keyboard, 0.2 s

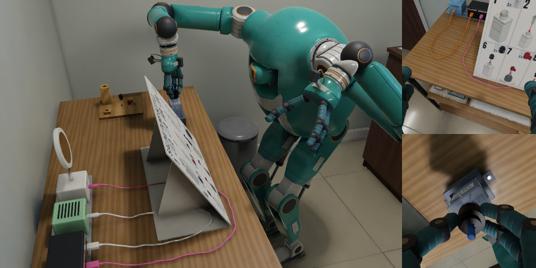R -112 612 1219, 4 100 -1, 32 -1 95, 23, tips 0 -20 146, 12 20 147, -12 21 147. L 203 486 759, -68 61 -41, -50 3 87, 126, tips 0 75 145, 12 -74 147, -12 -74 147. Base. Camera 1542, -1 55 84, 100 2 0

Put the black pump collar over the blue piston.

R> d1 f3 j1 x15
